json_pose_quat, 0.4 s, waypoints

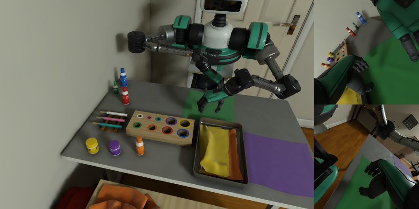R 311 38 45, 0 -1 -100, -4 100 -1, 48, tips 15 15 124, 21 79 125, 4 79 125, -12 79 122, -28 81 109. L 484 44 45, 0 0 -100, -3 100 0, 49, tips 15 -15 124, 21 -79 125, 4 -79 125, -13 -80 121, -28 -81 109. Base. Camera 1244 29 630, -75 -24 -61, -32 95 1
{"right": {"position": [0.311, 0.038, 0.045], "rotation": [0.000, -0.018, 1.000, -0.003], "gripper": 0.048, "thumb": [0.015, 0.015, 0.124], "index": [0.021, 0.079, 0.125], "middle": [0.004, 0.079, 0.125], "ring": [-0.012, 0.079, 0.122], "little": [-0.028, 0.081, 0.109]}, "left": {"position": [0.484, 0.044, 0.045], "rotation": [0.000, 0.015, -1.000, 0.001], "gripper": 0.049, "thumb": [0.015, -0.015, 0.124], "index": [0.021, -0.079, 0.125], "middle": [0.004, -0.079, 0.125], "ring": [-0.013, -0.080, 0.121], "little": [-0.028, -0.081, 0.109]}, "base": [0.000, 0.000, 0.000]}

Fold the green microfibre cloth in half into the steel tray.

{"right": {"position": [0.310, 0.039, 0.023], "rotation": [0.000, -0.015, 1.000, -0.002], "gripper": 0.049}, "left": {"position": [0.480, 0.043, 0.023], "rotation": [-0.001, 0.011, -1.000, 0.005]}}
